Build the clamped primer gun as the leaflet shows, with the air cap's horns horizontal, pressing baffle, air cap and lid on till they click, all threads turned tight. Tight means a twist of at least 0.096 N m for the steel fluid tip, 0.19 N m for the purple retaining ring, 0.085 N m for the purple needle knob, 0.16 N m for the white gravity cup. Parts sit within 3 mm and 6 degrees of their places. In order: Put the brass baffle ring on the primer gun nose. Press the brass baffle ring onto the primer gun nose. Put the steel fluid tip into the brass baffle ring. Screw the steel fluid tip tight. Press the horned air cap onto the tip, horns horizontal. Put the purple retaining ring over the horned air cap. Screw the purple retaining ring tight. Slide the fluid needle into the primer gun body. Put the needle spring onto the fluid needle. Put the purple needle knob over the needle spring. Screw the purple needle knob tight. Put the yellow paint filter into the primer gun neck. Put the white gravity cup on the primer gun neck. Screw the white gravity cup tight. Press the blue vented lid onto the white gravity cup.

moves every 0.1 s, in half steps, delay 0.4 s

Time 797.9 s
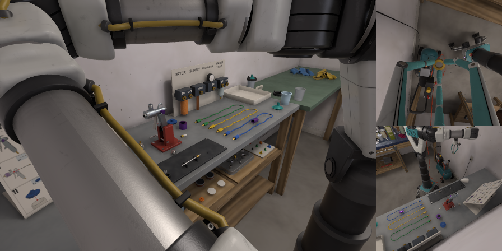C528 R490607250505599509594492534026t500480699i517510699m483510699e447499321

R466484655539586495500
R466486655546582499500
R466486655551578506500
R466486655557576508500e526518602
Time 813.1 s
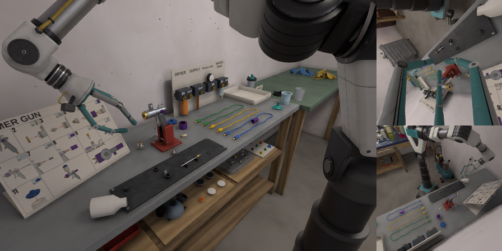C528 R448571388561574528426540554032t500478700i520512700m481511700e475462398

B484509436
B482510429
B481510426
B481510427
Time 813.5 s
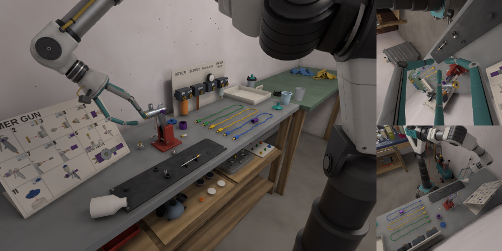C528 R458570407564574521433540563032t500478700i520512700m481511700e486462415

B482509431
B484508437
B487507447
B490505460
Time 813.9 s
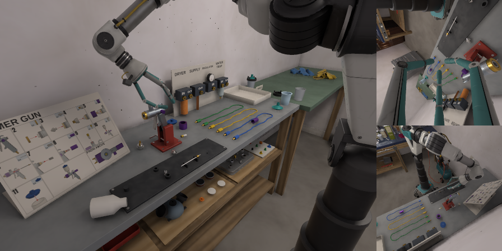C528 R484570440567574507448540575032t500478700i520512700m481511700e513463442

B494503474
hold
hold
hold
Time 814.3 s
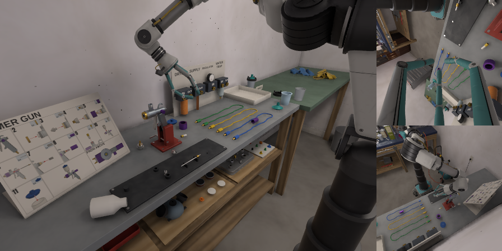C528 R507570461567574496460540583032t500478700i520512700m481511700e535463458

hold
hold
hold
hold
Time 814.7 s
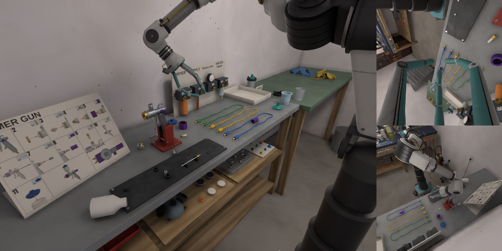C528 R509570463567574495462540583032t500478700i520512700m481511700e537463460

hold
hold
R498508476504500505500
R493520452504502511500
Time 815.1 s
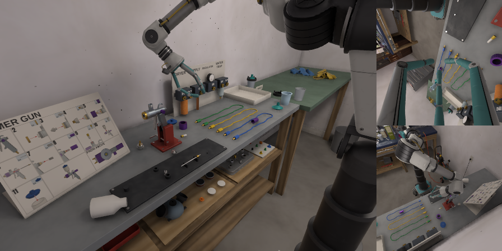C528 R509570463567574495462540583032t500478700i520512700m481511700e537463460

R485532424508502516500
R482542404510502520500
R476554389512502527500e486510499
R469564382513504530500e478516499
R452576394513506532500e462526497
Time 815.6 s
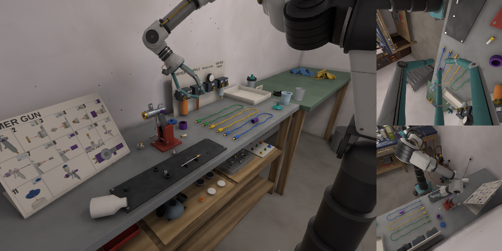C528 R508573459565576496461538584032t500478700i520512700m481511700e538462459

R438588413513506532500e445536493
R423598439512506534500e434544491
R414602458512504534500e431550488
R414598471512504531500
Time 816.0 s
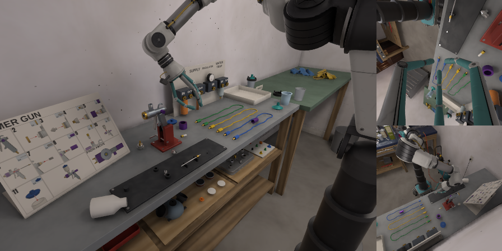C528 R503582443553585501458526587032t500478700i520512700m481511700e535463459

R420592477510504530500
R430582480508504526500
R441572485506504522500
R462560491505502516500
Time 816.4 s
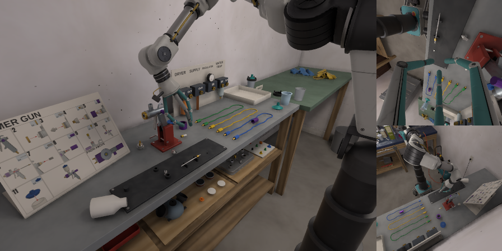C528 R490598433538592506457512589032t500478700i520512700m481511700e525470457

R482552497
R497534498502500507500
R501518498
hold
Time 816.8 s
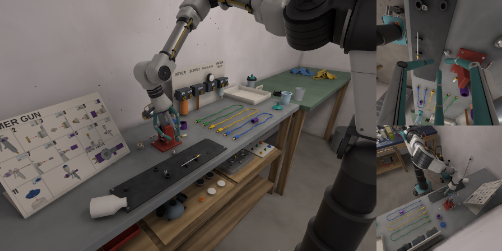C528 R477612431525596509458503591032t500478700i520512700m481511700e517477454

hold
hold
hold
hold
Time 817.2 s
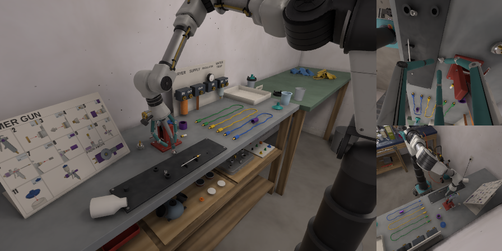C528 R476618431522597510458500591032t500478700i520512700m481511700e514478453

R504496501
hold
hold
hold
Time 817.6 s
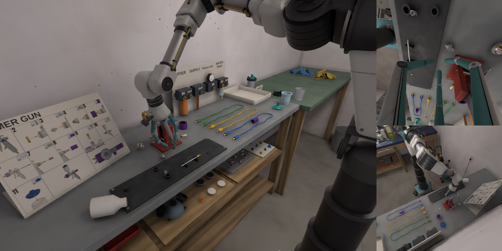C528 R476618430522597510458500591032t500478700i520512700m481511700e514478453

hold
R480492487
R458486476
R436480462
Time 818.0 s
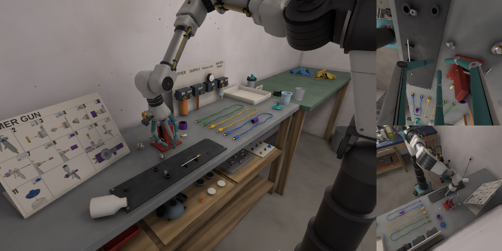C528 R476618431522597510458500591032t500478700i520512700m481511700e515478453

R431482458500502500500
R446496465
R467512478
R486516489
hold
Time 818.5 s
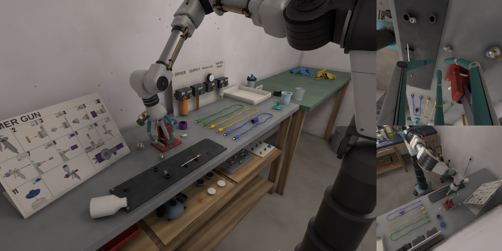C528 R469616427522597510458500591032t500478700i520512700m481511700e511482452

hold
hold
hold
R506504499
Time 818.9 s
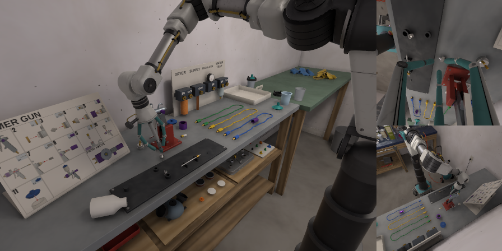C528 R463618423522597510459500591032t500478700i520512700m481511700e508485450

R507514500500498500500
R507524500
R507530500
R507532500
R509530502
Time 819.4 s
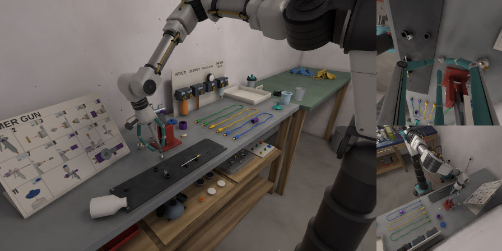C528 R463619423522597510459500591032t500478700i520512700m481511700e507485450

R509528502
R510524503
R509520502
R507516500
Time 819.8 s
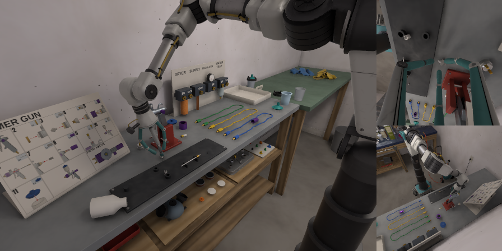C528 R464624424522597510458500591032t500478700i520512700m481511700e506488449

R506510499
hold
hold
Rt500499500i494496500m507496500
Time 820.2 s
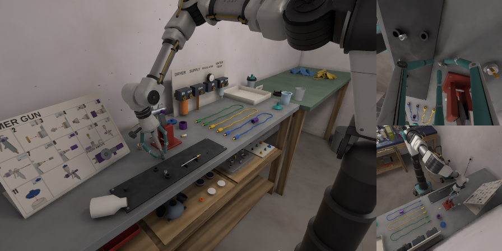C528 R465628424522597510458500591032t500478700i520512700m481511700e504489448

hold
Ri493496500m507496500
Ri493496499m506497499
Ri492496499m509495498
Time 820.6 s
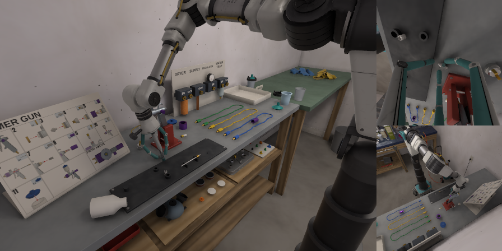C528 R465629424522597510458500591031t500478699i520511700m481511700e504489448

Ri491497499m511496497
Ri490498498m512497496
Ri488498497m514499496
Ri486499496m515500496
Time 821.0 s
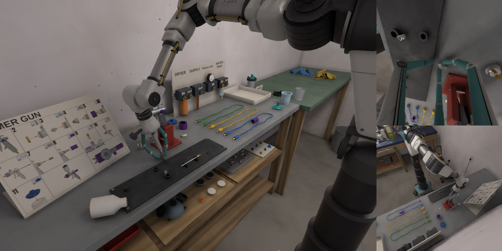C528 R465629424522597510458500591023t500478699i514507700m486507701e504489448

Ri485500496m516501496
hold
hold
R504476498m513499496
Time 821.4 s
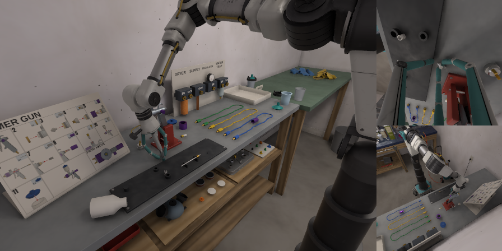C528 R465629424522597510458500591021t500478699i514506701m487505700e504489448

R507446498500504500500e524484518
R513410490499520502500i487499496m513498496e542462527
R523384480499538504500i490498497e558448533
R534366468499556504500i491498497
